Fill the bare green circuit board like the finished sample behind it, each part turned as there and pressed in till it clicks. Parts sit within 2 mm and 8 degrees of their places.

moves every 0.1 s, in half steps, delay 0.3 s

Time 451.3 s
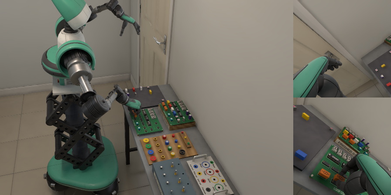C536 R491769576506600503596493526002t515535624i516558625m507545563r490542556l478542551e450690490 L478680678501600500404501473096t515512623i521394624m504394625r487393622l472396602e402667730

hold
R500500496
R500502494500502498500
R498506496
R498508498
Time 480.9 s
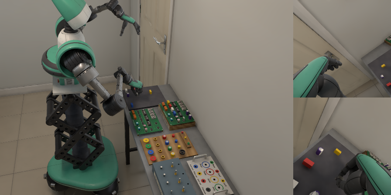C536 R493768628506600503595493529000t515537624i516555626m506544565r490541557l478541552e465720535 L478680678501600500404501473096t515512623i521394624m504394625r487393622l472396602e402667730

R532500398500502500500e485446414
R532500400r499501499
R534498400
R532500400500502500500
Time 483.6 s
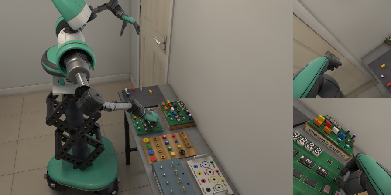C536 R516771551508600503596491528000t515537624i516555626m506545563r489542556l478542551e447679485 L478680678501600500404501473096t515512623i521394624m504394625r487393622l472396602e402667730

hold
R500508500t503520492i504480491m500500501r500500501l500500501
R498514498t504531484i506468482m500500502
R498520498t505536481i508465478m500500501
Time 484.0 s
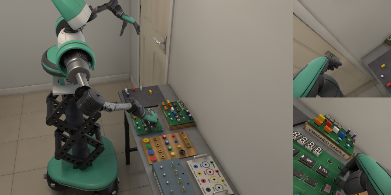C536 R516771551508600503596492527000t516537624i516555626m506545563r490543556l478542551e447679485 L478680678501600500404501473096t515512623i521394624m504394625r487393622l472396602e402667730

R498524498i508464478r500500499l501500500
R498526496t505535481m500500499
R498528496l500500499
hold
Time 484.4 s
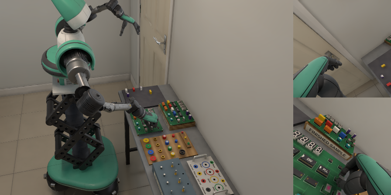C536 R516772551509600503596491528000t515539623i516555625m506545564r490543557l478542552e447680486 L478680678501600500404501473096t515512623i521394624m504394625r487393622l472396602e402667730

R498526496
hold
hold
R500512498t502519492i504480491
R502500500t500501500i500499500
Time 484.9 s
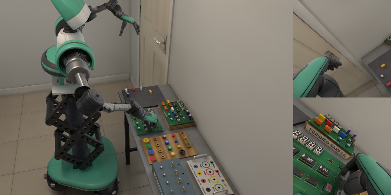C536 R516772551509600503596490528000t515539623i516555625m506545563r490543556l478542551e447680486 L477680679501600500404501473096t515512623i521394624m504394625r487393622l472396602e402667730

R502498500t500499500i500501500
R502498500t500499500i500501500
R500496500t500499499i500502499
R500494500t500499499i500502499
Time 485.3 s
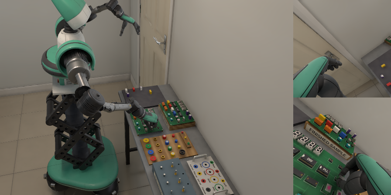C536 R516772551508600503596492528000t515537624i516556626m506545563r490543556l478542551e447680486 L478680678501600500404501473096t515512623i521394624m504394625r487393622l472396602e402667730

R498486504t500497499i499504499
R496478510i499503500
R488472524t500498501i499503501m500500502r500499502l500500501
R477468540t500495501i499505501m500500504r500497503l501497503
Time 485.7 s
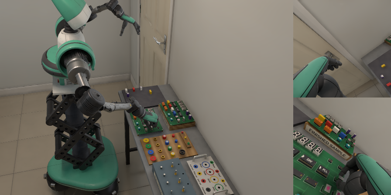C536 R516771551508600503596492528001t515535623i516558625m506545563r490543556l478542551e447679485 L478680678501600500404501473096t515512623i521394624m504394625r487393622l472396602e402667730

R467470560m500499504r500498506l501499504
R459476575m500499507r500499504l501498504
R451486587m500499506r500500503l501500505e524540520
R447494593500500502500m500501504r500500502
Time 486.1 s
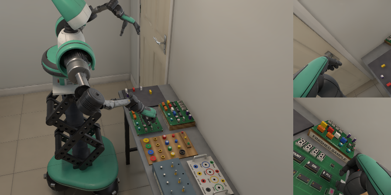C536 R513766557508600503596492527008t515531624i515563626m506545566r490541558l478540553e447678485 L478680678501600500404501473096t515512623i521394624m504394625r487393622l472396602e402667730

R447498597m500500502r500500502l500500503
R447500597m500500502r500500502l500500502
R447502597r500500502
R447504595m500500502r500500502
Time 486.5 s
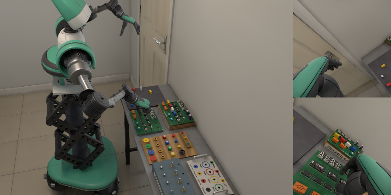C536 R503763575508600503596492527011t515529624i515565626m507544572r490540563l479539558e451685489 L478680678501600500404501473096t515512623i521394624m504394625r487393622l472396602e402667730

R449506589500500502500
R455510579r500500501e519564568
R465514565e515550560
R471516550e507538548
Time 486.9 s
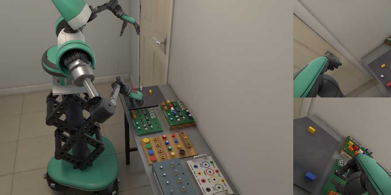C536 R493763594507600503596492527010t515529624i515565626m507543574r490540565l478539560e456702500 L478680678501600500404501473096t515512623i521394624m504394625r487393622l472396602e402667730

R482514532
R490514516
hold
hold
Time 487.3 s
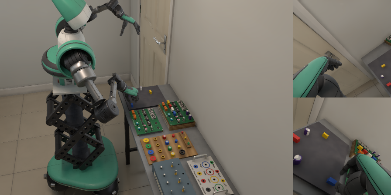C536 R486766606507600503596493527010t515529624i515565626m507543574r490540566l478539560e458713512 L478680678501600500404501473096t515512623i521394624m504394625r487393622l472396602e402668730

R500500500
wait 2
R500506498498502502500
R500514496498504502500
R500520498
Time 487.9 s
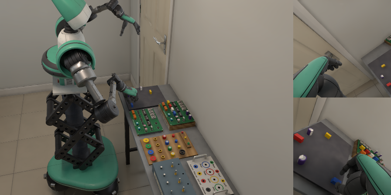C536 R485768608507600503596493527010t515529624i515565626m507543574r490540566l478539560e458715514 L478680678501600500404501473096t515512623i521394624m504394625r487393622l472396602e402667730

R498520498t500501501i500496500
R500516500t500504501i501494500
R500512500i501493500
Rt500506500i501493500
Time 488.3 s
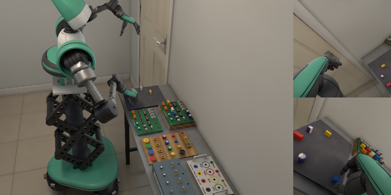C536 R485770607506600502597494525010t515529624i515565626m507543574r490540566l478539560e458715514 L478680678501600500404501473096t515512623i521394624m504394625r487393622l472396602e402667730

Rt500506500i501494500
Rt500504500i501495500
R500500500t501505498i501494498m500500499
Rt501509497i501490496m500500497r500500498l501500498
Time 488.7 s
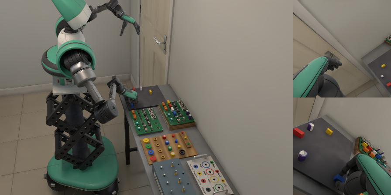C536 R485773607506600502597494525003t515533625i516558626m507544574r490540566l478539560e457716515 L478680678501600500404501473096t515512623i521394624m504394625r487393622l472396602e402667730

Rt501513495i502487494r500500497
Ri502488495m500500497l501500497
R500494500t501514496i502487496m500500497r500500497
R500486500m500500497r500500497l501500497
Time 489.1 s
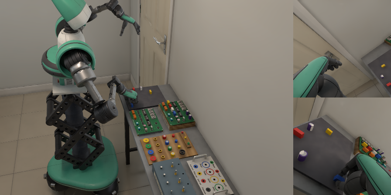C536 R485773607506600502597494525001t515534625i516556626m507544573r490540565l479539559e457716515 L478680678501600500404501473096t515512623i521394624m504394625r487393622l472396602e402667730

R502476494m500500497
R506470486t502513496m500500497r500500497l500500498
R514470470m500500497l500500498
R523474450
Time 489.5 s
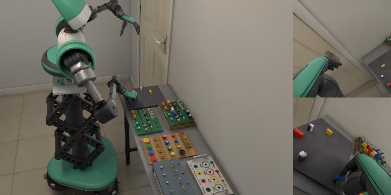C536 R485772607506600502597494525000t515535625i516556626m507544569r490540562l479539556e457716514 L478680678501600500404501473096t515512623i521394624m504394625r487393622l472396602e402667730

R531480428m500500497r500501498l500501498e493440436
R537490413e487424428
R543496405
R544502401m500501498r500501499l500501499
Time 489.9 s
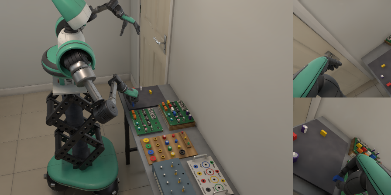C536 R487766602506600502597494525000t515535625i516556626m507544566r490540559l479539554e457711509 L478680678501600500404501473096t515512623i521394624m504394625r487393622l472396602e402667730

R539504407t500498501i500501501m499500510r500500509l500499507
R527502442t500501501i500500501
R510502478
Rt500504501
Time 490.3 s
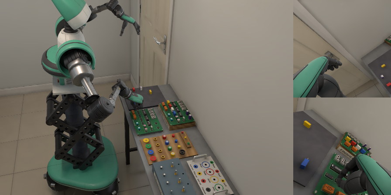C536 R495765583506600502596494526000t515540623i517550625m507544563r490541557l478541552e453695495 L478680678501600500404501473096t515512623i521394624m504394625r487393622l472396602e402667730

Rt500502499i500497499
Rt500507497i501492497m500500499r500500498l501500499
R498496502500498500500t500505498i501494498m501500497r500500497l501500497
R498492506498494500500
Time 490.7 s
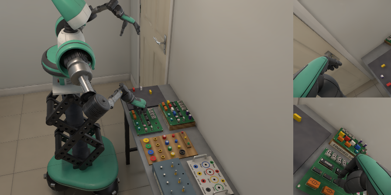C536 R499766576506600502596494526000t515539625i517552626m506544574r490541566l478539559e451689491 L478680678501600500404501473096t515512623i521394624m504394625r487393622l472396602e402667730

R496490514494486498500m500500497r500500497
R492492522488476496500i501496499m500500498l500500499
R490494528484464494500t501500499i500501500m500499500r499500500l500500501
R488494532480454492500t500493500i499509501m500500503r500500502l500500502
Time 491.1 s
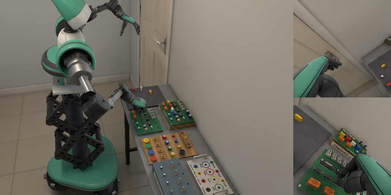C536 R499765576506600501596494527000t515540624i517551625m506544571r490541564l479539557e451689491 L478680678501600500404501473096t515512623i521394624m504394625r487393622l472396602e402667730

R483496534480450490500t500489500i498513500m500500504r500500502l500499502
R481496536480450488500r500500502l500500502
R481498536482450486500t500495500m500500502r500500502l500500502
R483498536482450484500
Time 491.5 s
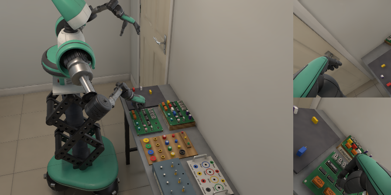C536 R497764581510599493587495549000t515538624i517551625m506543571r490540563l479539557e453691492 L478680678501600500404501473096t515512623i521394624m504394625r487393622l472396602e402667730

R481500536484450484500
R481502534486450482500
R481502534488450482500
R482502532490452480500
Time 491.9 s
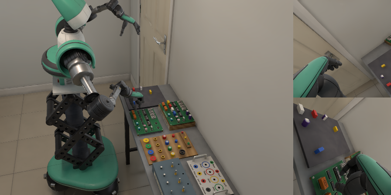C536 R494763588524596485564495577009t515530624i515564626m506544574r490540566l479539559e455694495 L478680678501600500404501473096t515512623i521394624m504394625r487393622l472396602e402667730

R482504532490452480500
R482504532492450478500e510496504
R484504532496450478500
R484506530498450478500
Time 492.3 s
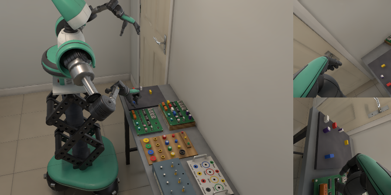C536 R491763595542590488533497594009t515529624i515564626m506544574r490540566l479539560e456695497 L478680678501600500404501473096t515512623i521394624m504394625r487393622l472396602e402667730

R484508528500450480500
R484508528500450478500
R486508526504450478500
R488508522506452480500
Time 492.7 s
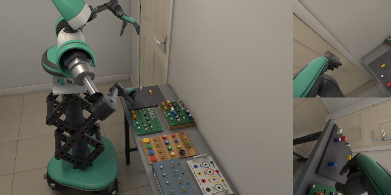C536 R488764602557582502499499600009t515529624i515564626m506544574r490540566l479539560e458695497 L478680678501600500404501473096t515512623i521394624m504394625r487393622l472396602e402667730

R492510516506460484500
R496510512504470488500
R496508508504480492500
R498504504502490496500
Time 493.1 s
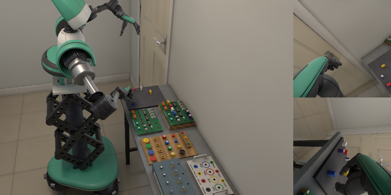C536 R485765608565572525465500593009t515529624i515564626m506544574r490540566l479539560e459694498 L478680678501600500404501473096t515512623i521394624m504394625r487393622l472396602e402667730

R498504500500496498500
hold
hold
R500510498
